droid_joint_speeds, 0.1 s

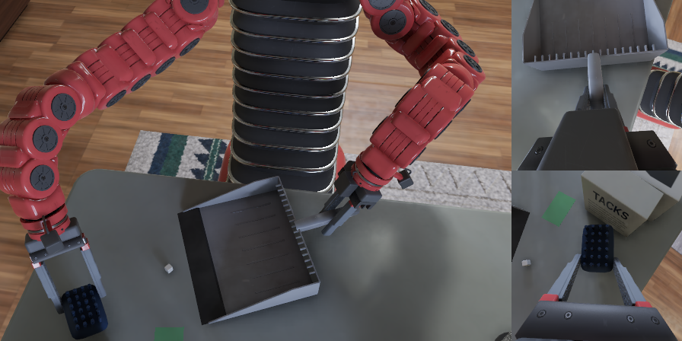R joints -14 16 27 11 -122 28 -54, 717 -285 52, 42 27 -87, 55 -84 1, 59. L joints 5 4 29 31 85 -31 -36, 494 122 32, 18 -41 -90, -91 -41 0, 22. Torso joints 635. Camera 1020 64 850, -61 -9 -79, -15 99 0

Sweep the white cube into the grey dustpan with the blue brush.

[0.24, -0.32, 0.28, 0.39, 0.75, -0.06, 1.31, 0.39, 0.00, 0.00, 0.00, 0.00, -0.01, 0.00, -0.01, 0.99, 0.001]
